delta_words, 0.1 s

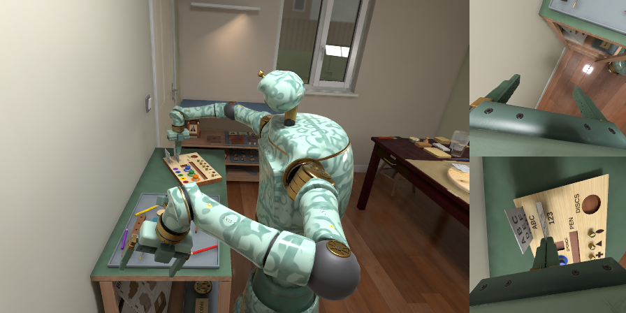R -274 637 1436, -3 100 3, 87 1 50, 0. L -167 515 487, -43 90 5, 88 41 25, 105. Base. Camera 735, 3 41 91, 100 -6 0

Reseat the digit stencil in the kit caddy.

R left 1 down 2 away 1 tipnear 1 tipright 1 close 1 L right 0 B500500500
